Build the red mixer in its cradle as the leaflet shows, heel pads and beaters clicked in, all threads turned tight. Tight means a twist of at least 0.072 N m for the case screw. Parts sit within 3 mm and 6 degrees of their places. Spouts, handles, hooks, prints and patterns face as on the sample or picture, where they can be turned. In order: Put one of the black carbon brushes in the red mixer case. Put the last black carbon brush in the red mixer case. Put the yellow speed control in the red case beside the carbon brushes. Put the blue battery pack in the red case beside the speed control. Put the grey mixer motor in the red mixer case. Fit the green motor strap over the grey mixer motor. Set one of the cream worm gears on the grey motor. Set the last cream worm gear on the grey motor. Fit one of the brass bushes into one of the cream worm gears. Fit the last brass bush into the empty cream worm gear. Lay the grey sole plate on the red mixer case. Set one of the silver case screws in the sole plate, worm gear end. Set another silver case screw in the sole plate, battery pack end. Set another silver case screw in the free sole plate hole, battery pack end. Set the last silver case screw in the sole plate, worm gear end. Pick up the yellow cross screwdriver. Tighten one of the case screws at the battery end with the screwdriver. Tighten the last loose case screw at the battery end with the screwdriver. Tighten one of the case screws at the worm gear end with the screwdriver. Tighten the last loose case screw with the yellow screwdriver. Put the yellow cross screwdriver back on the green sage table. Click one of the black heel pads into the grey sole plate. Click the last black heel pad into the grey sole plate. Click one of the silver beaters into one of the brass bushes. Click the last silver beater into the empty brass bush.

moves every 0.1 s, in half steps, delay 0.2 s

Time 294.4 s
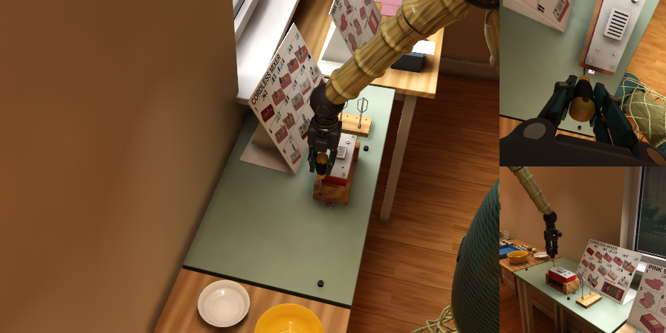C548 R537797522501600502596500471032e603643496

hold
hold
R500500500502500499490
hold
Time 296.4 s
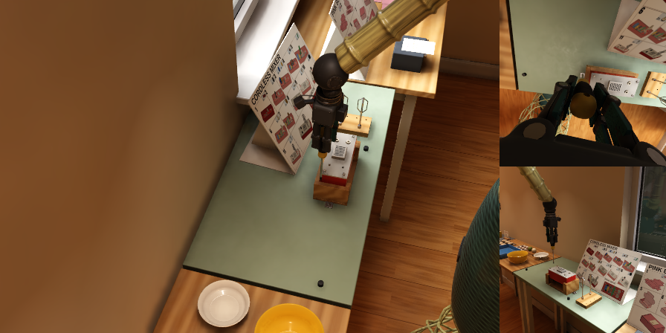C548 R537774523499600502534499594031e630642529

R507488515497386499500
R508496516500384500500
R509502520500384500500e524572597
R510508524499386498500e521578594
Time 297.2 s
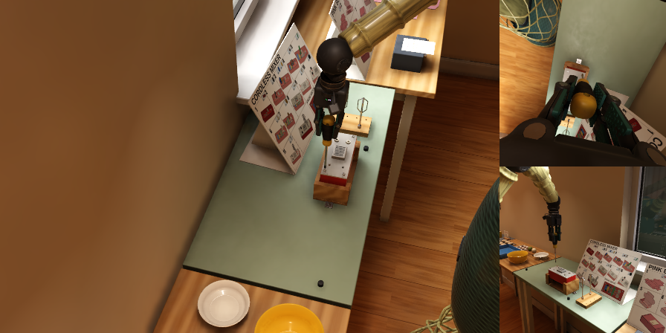C548 R540771533500600499401500511031e645672575

R503504509500428500500
R501502504500470500500
R499500498500494500500
hold
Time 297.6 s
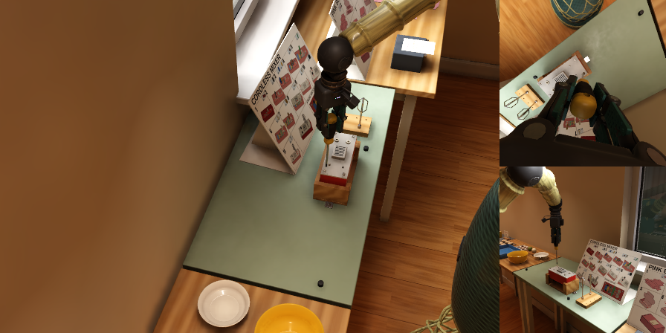C548 R541773535500600499408500460031e646681582

hold
hold
Re500508506
Re501528521
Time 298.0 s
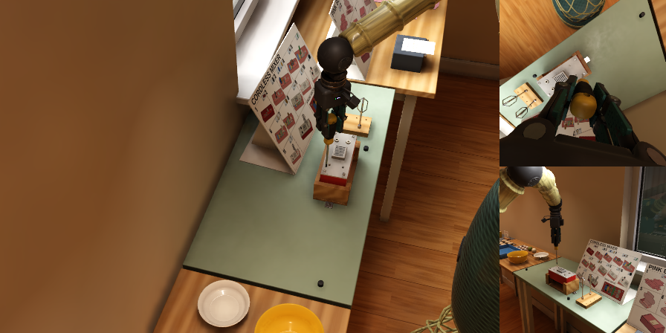C548 R541773535500600499409500459031e646681583

Re497546530
R499502498e497554535
Re496554533
Re495552531
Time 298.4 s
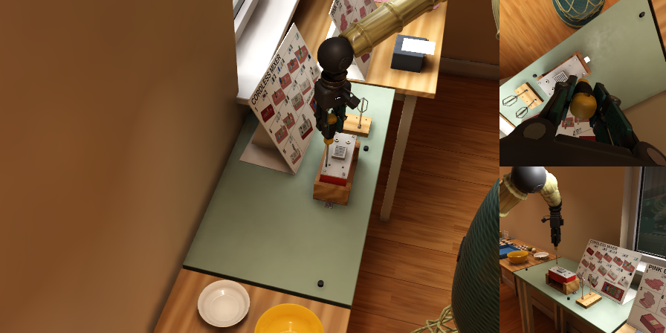C548 R541773535500600500409500459031e646686586

Re495552529
Re494552527
R499500498e493550523
Re492550521
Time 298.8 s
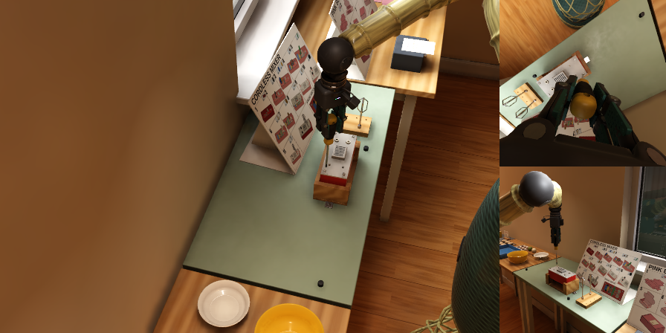C548 R541773535500600500409500460031e645697593

R501500496499498498500e490548520
Re492548520
Re491548518
Re491550518
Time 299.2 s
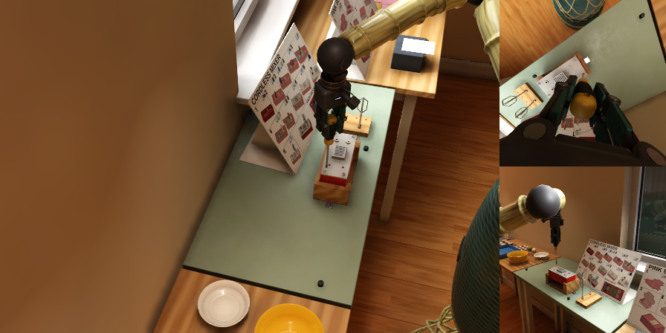C548 R541773535500600499409500459031e643708598

Re490548516
Re492544513
R499500498e493536511
hold
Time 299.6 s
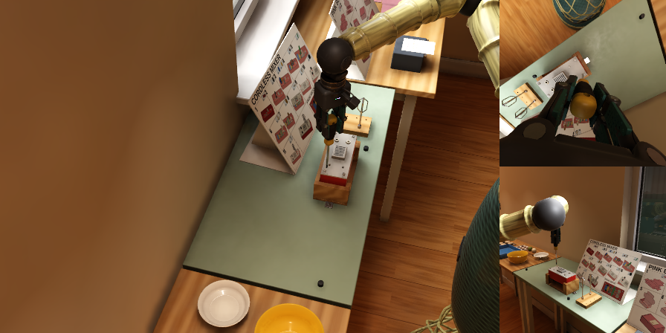C548 R541773535500600499409500459031e641718601

hold
R499498498500494500500
R499498498498460501500
R501500502498422501500e499512503
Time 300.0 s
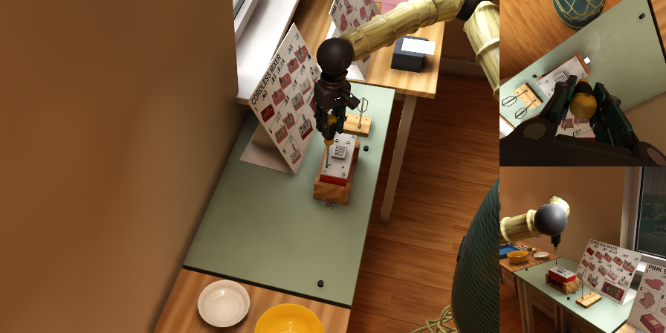C548 R541773535500600499409500459031e640723602

R499502504501406502500
R499502504501404502500e500520506
R499500504499402503500
R499502504498408501500
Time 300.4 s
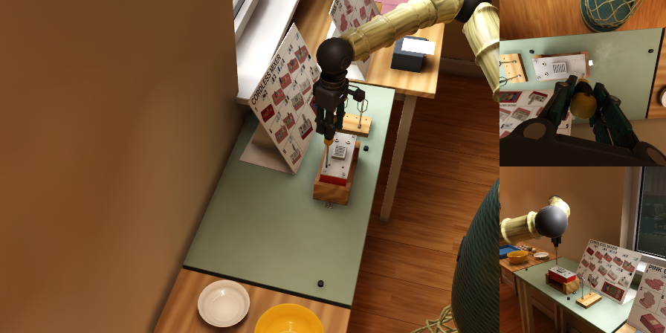C548 R541773536500600500452500412031e640726603

R499500503500442500500
hold
hold
R501498497500500500500
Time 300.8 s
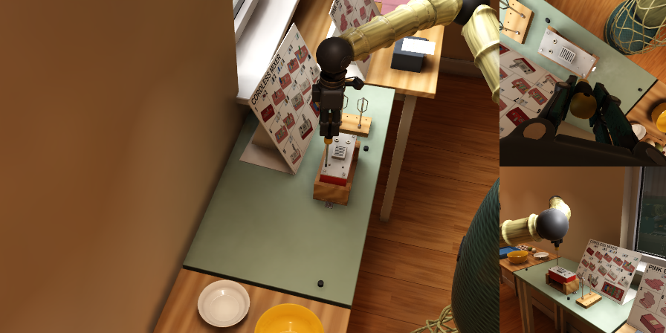C548 R541773537500600499494500400031e640727604

hold
R499500496
R496502495
R496504493e494508502
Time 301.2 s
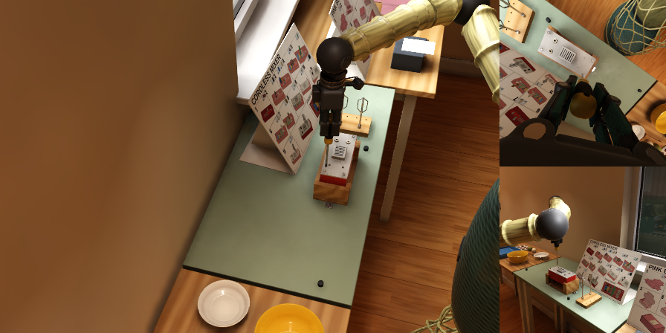C548 R541773537500600500495500400031e640727604

R497504492
R499504496
R499504498
R501506497
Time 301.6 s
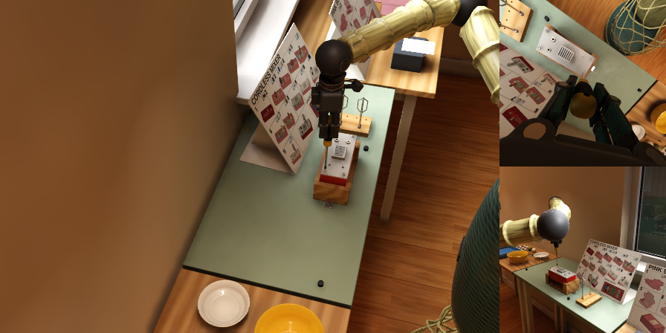C548 R540774535500600499494500400031e638728604

R499506498
R500506500
R499498498500500500500
hold
hold
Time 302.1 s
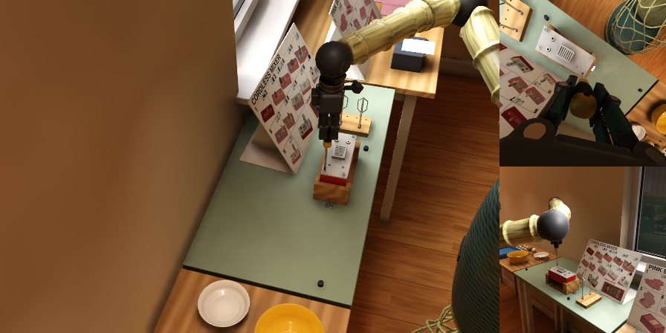C548 R540775535500600500494500400031e638729604

hold
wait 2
R499502498499542498500
R499504498499586498500e501490497
R501504497500604500500
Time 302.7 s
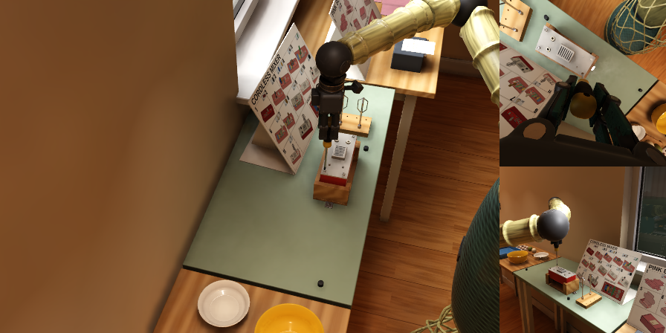C548 R540775535500600500483500402031e638728603

R501504497500604500500e506490498
R499504498499604498500
R499504496499604498500e501488497
R499504496499604498500
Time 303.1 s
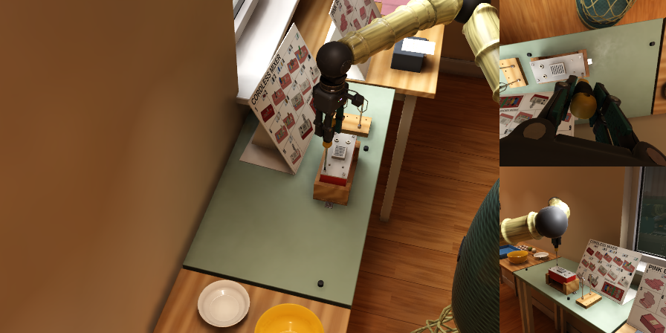C548 R540775535499600500425499434031e639725603

R499504496500606500500e503488497
R499504498500606500500
R499502498500604500500e503488497
R497502499500604500500
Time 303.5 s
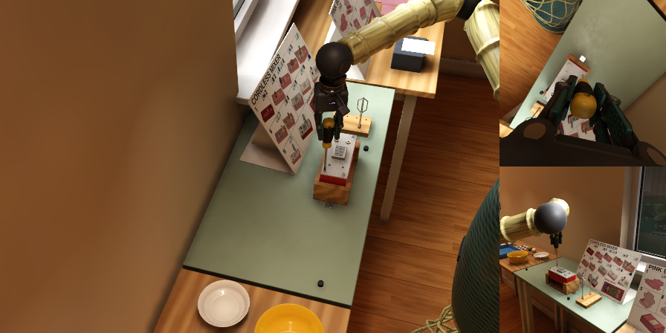C548 R540775535499600500400499506031e640722602

R497502499500582500500
R499502498500540500500
R499502498
R499502498498500501500
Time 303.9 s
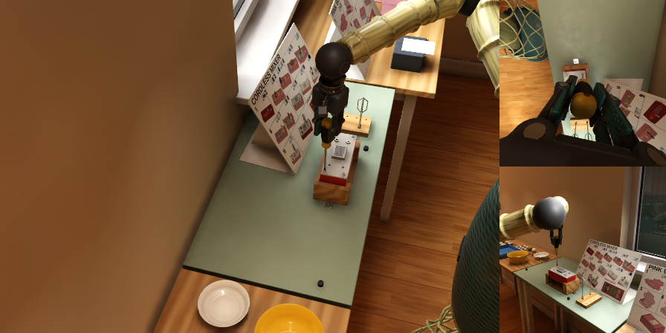C548 R540776535499600500425499566031e640718601

hold
R500504500498522501500e503506501
R500504500500564500500
R500506500500594500500e506490498
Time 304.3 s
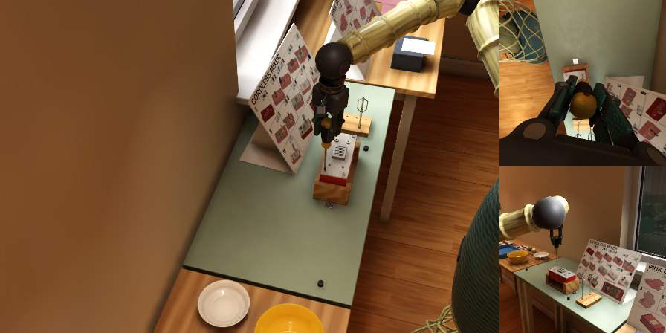C548 R540776535499600500430499571031e640718601

R500506500500602500500
R500506500500604500500e503488497
R500506500500604500500
R500506500499604498500e502482493
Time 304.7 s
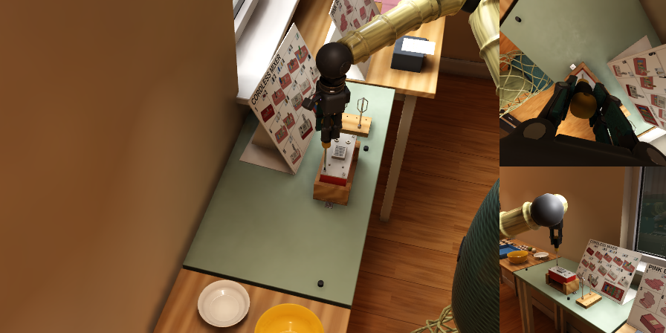C548 R540776535499600500485500599031e641715600

R500506500499606498500e502482493
R499506498500606500500
R499506498500604500500e499482492
R500506500500604500500
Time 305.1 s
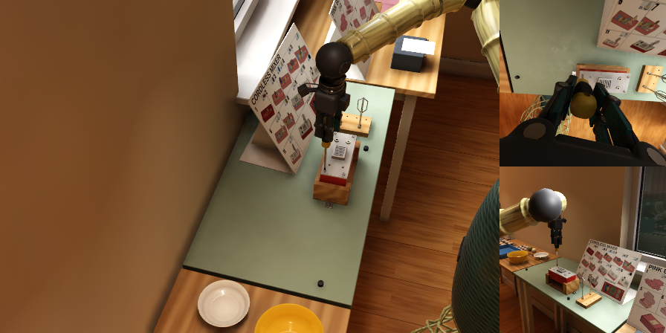C548 R540776535499600500559500581031e641711599

R498506501500604500500e502484493
R498506501500604500500
R500506500500604500500e503480491
R500506500500574500500
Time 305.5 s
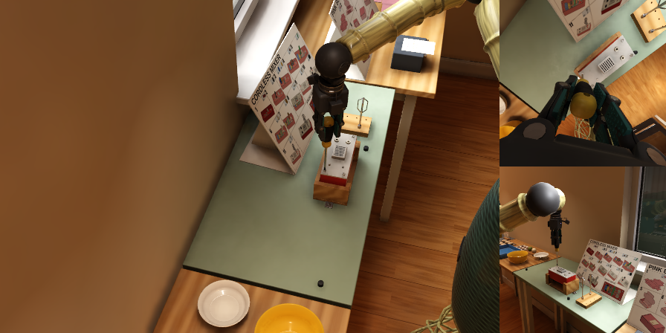C548 R540776535500600501599500516031e642706597

R500506500500532500500
hold
hold
R499498498500502500500
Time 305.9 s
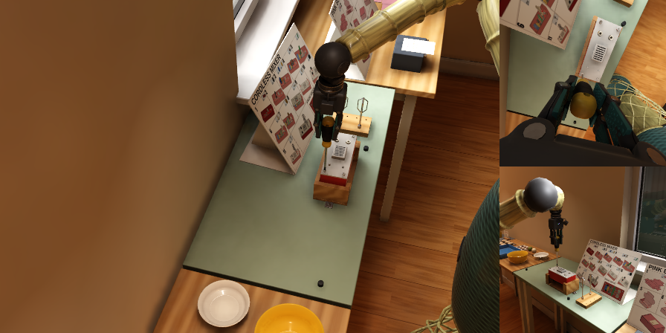C548 R540776535501600500596500473031e642702595

R501490497500498500500
R502490499500460500500e503512508
R499494498499416503500e500524513
R499498498498396501500
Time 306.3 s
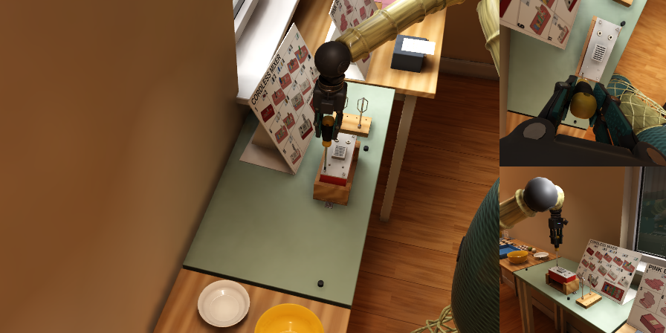C548 R540775535501600500597500476031e642702595

R499500498500394500500e497524509
R499498498500394500500
R499500498500396500500e495526510
R500500500500396500500
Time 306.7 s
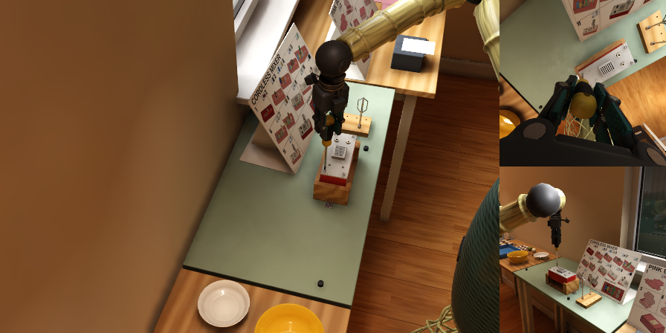C548 R540774535500600500587500549031e642707597

R499500498498396501500e499524511
R499498498498398501500
R501500497500398500500e496522508
R499500498501396502500
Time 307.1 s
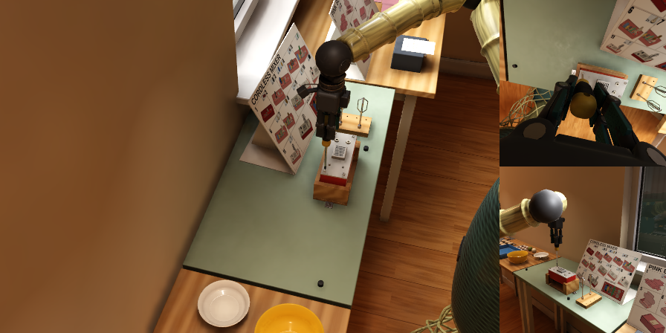C548 R540774535500600500528500596031e641712599

R499500498498396501500e498522507
R499498498498398501500
R501500497500398500500e496520508
R501500497501396502500
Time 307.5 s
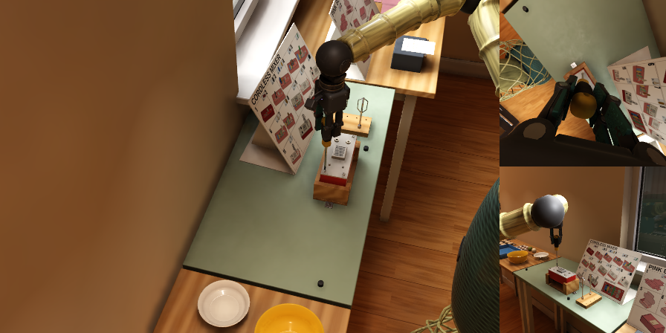C548 R540774535500600499453500588031e641716600

R499500498498396501500e498520507
R500500500498398501500
R500498500500398500500e495518504
R501498497501396502500
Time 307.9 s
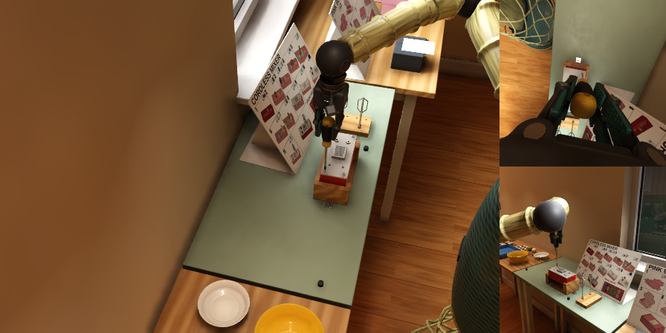C548 R540774535500600499405500531031e640720602

R499500498501396502500e495518504
R499500498500398500500
R499500498498398501500e495518504
R499498498498396501500
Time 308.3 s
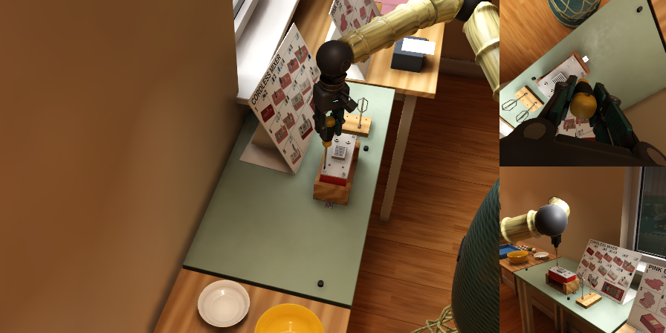C548 R540774535499600500410499456031e639724603

R500500500500396500500e495516504
R499500498500400500500
R499508498500426500500
R499514498500462500500
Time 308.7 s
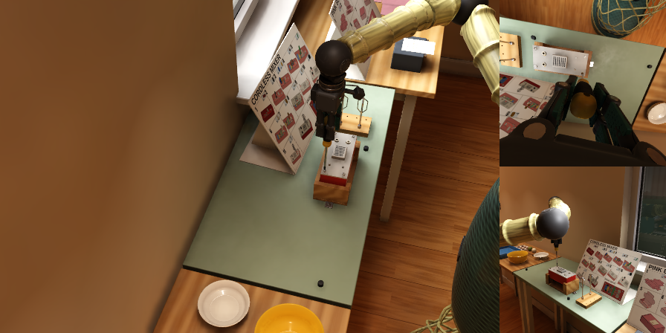C548 R540774535500600500466500406031e638727603

R502510499500520500500e501510502
R499506498500572500500
R500506500500600500500
R499506498500606500500e506488498
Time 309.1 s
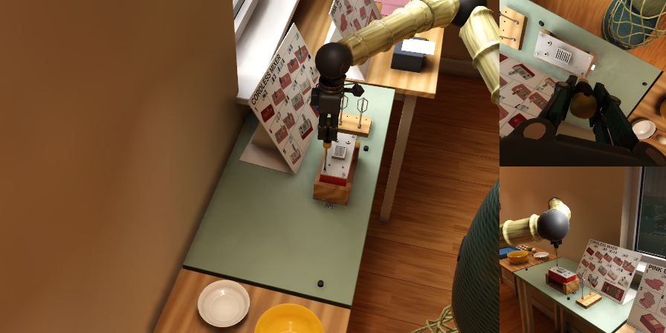C548 R540776535500600500475500403031e638728604

R499506498500606500500
R499508498500606500500e506488498
R500508500500608500500e506490498
R500506500500608500500e506490498
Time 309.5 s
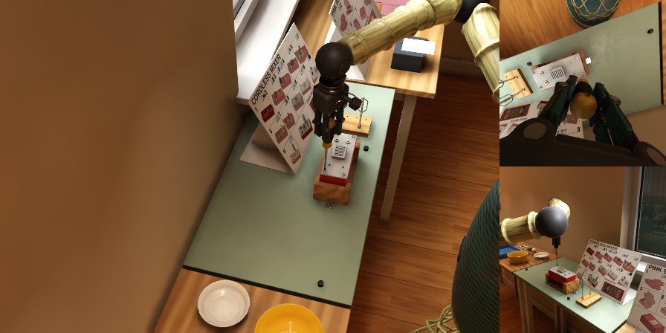C548 R540776535500600500415500447031e639725603

R500508500500608500500
R499508498500608500500e503488497
R499506498501606497500e501488497
R498508501499606498500
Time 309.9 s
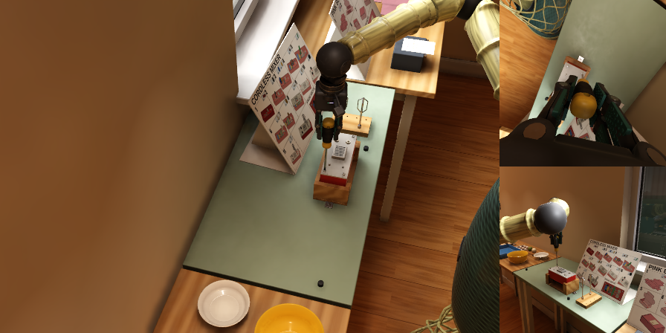C548 R540776535499600500405499532031e640721602

R500508500499608498500e503484495
R502506499500608500500e503490497
R500506500502606499500
R500508500499606498500e502480493
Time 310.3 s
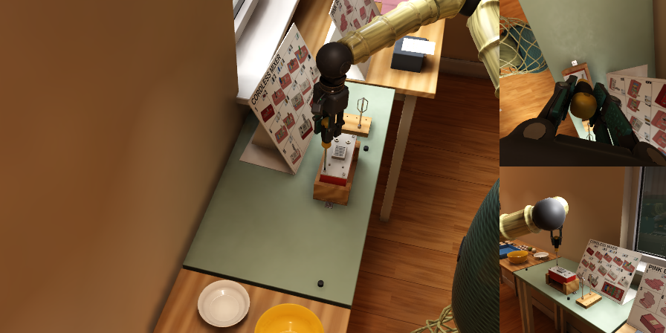C548 R540776535499600500447499585031e640719601

R500506500499608498500e502482493
R500506500500608500500e503486495
R500506500499608498500
R500506500499608498500e500482494
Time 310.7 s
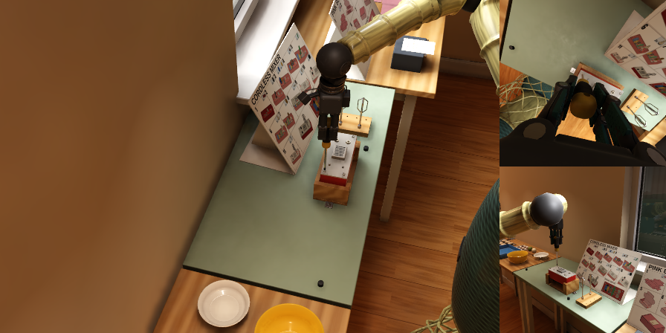C548 R540776535499600500521500598031e641715600

R501506497502606499500
R501506497502606499500e499482492
R500506500499608498500
R501506502499608498500e504482492
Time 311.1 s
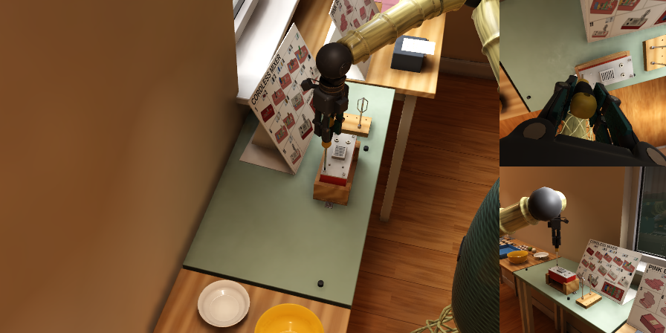C548 R540776535499600501584500555031e642710598

R500506500500606500500
R500506500500580500500
R499506498500540500500e499496498
hold
